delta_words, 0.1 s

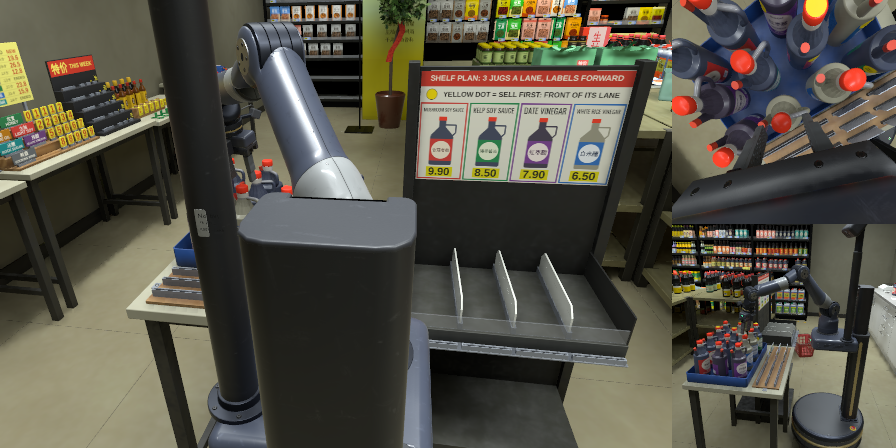R -252 383 1094, 9 98 18, 90 0 -43, 52. Base. Camera 642, -1 44 90, 100 2 0

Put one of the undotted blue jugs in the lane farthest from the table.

R left 3 down 10
